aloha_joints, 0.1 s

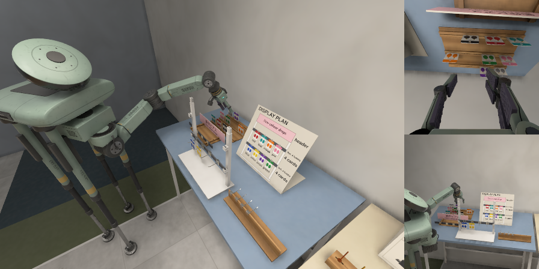R joints -82 107 77 70 97 85 137, 724 503 183, 33 36 -87, -79 62 -4, 60. Torso joints 601. Base. Camera 975 -492 747, -32 73 -60, 93 36 -7
[-1.426, 1.862, 1.339, 1.224, 1.685, 1.475, 2.397, 0.50, 0.601, 0.000, 0.000, 0.000]

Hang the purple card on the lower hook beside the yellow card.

[-1.443, 1.812, 1.378, 1.177, 1.753, 1.364, 2.473, 0.50, 0.601, 0.000, 0.000, 0.000]
